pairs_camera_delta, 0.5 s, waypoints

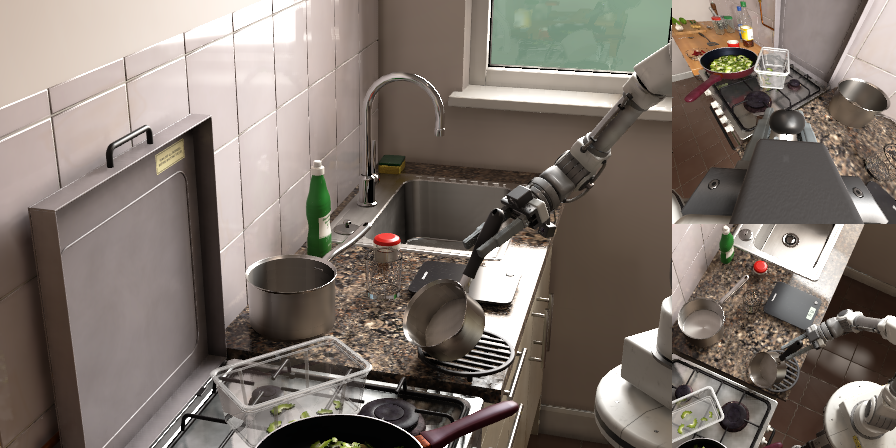R 253 40 1767, -78 57 -25, -50 -33 80, 31. Camera 1775, -1 -93 -37

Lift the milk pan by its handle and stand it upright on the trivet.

position x=+88 y=+62 z=+77 rotation rx=+2.4 ry=+2.6 rz=-5.3 grip=-30
